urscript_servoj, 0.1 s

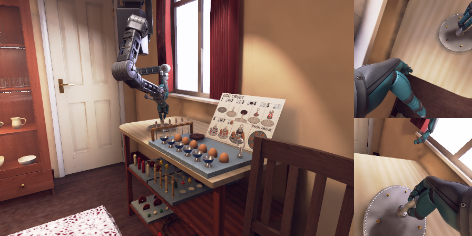R joints -18 42 -54 115 12 -34 -6, 171 -63 80, -1 1 -100, 44 90 1, 15, tips 13 27 124, 24 57 126, 7 58 126, -10 43 56. L joints -39 19 -7 138 9 -104 12, 143 241 203, -69 11 -71, -71 5 70, 96, tips 15 12 123, 21 -106 124, 4 -106 125, -13 -107 122. Torso joints 634. Base. Camera 163 -1738 436, 7 98 -21, 100 -7 -1
servoj([-0.3115, 0.7293, -0.9340, 2.0138, 0.2133, -0.5924, -0.0976]) # right
rq_move(214) # right
set_thumb([0.013, 0.027, 0.124]) # right
set_index([0.024, 0.057, 0.126]) # right
set_middle([0.007, 0.058, 0.126]) # right
set_ring([-0.010, 0.043, 0.056]) # right
servoj([-0.6799, 0.3249, -0.1248, 2.4072, 0.1596, -1.8178, 0.2129]) # left
rq_move(0) # left
set_thumb([0.015, 0.012, 0.123]) # left
set_index([0.021, -0.106, 0.124]) # left
set_middle([0.004, -0.106, 0.125]) # left
set_ring([-0.013, -0.107, 0.122]) # left
set_torso([0.634])
set_base([0.000, 0.000, 0.0000])

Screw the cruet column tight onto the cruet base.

servoj([-0.3784, 0.6924, -0.8841, 2.0207, 0.1297, -0.6072, -0.0405]) # right
rq_move(254) # right
set_thumb([0.021, 0.047, 0.118]) # right
set_index([0.022, 0.046, 0.121]) # right
set_middle([0.005, 0.047, 0.120]) # right
set_ring([-0.010, 0.042, 0.056]) # right
servoj([-0.6827, 0.3252, -0.1245, 2.4081, 0.1599, -1.8165, 0.2129]) # left
set_base([0.000, 0.000, -0.0003])
